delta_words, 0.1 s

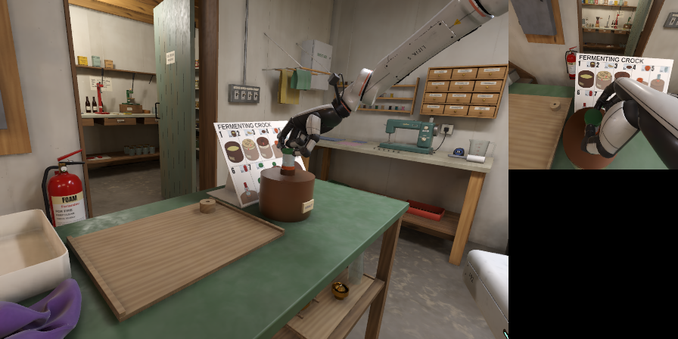R 112 154 798, -44 86 -28, -55 -1 84, 21, tips 25 37 155, 24 96 155, 9 64 89, -14 61 80, -31 59 72. Camera 341, 1 25 97, 100 -5 0

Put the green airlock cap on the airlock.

R right 1 down 2 tipnear 1 close 15t500511496i501489497m500500500r500500500l501500500
